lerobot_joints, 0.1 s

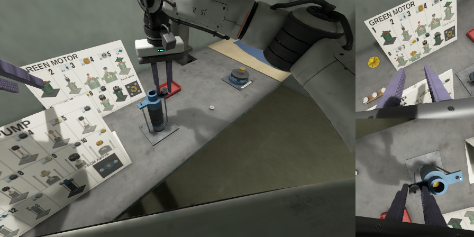R joints 97 8 -85 67 -86 98 -126, 527 -22 216, 0 1 -100, -8 100 1, 30. L joints 97 70 -64 128 -100 100 62, 455 314 333, 56 9 -82, 15 -99 0, 43. Torso joints 388. Base. Camera 144 -12 529, 60 -10 -79, -16 -99 0
{"right_j1.pos": 96.8, "right_j2.pos": 8.4, "right_j3.pos": -84.9, "right_j4.pos": 66.7, "right_j5.pos": -85.9, "right_j6.pos": 98.0, "right_j7.pos": -125.9, "right_grip.pos": 23, "left_j1.pos": 97.0, "left_j2.pos": 69.9, "left_j3.pos": -63.5, "left_j4.pos": 127.6, "left_j5.pos": -99.9, "left_j6.pos": 99.9, "left_j7.pos": 61.6, "left_grip.pos": 34, "t1.pos": 387.5, "forward.pos": 0.0, "left.pos": 0.0, "turn_left.pos": 0.0}

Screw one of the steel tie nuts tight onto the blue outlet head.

{"right_j1.pos": 96.5, "right_j2.pos": 8.2, "right_j3.pos": -84.4, "right_j4.pos": 66.3, "right_j5.pos": -86.3, "right_j6.pos": 98.5, "right_j7.pos": -153.5, "right_grip.pos": 23, "left_j1.pos": 97.0, "left_j2.pos": 69.9, "left_j3.pos": -63.5, "left_j4.pos": 127.5, "left_j5.pos": -99.9, "left_j6.pos": 99.9, "left_j7.pos": 61.6, "left_grip.pos": 34, "t1.pos": 387.5, "forward.pos": 0.0, "left.pos": 0.0, "turn_left.pos": 0.0}
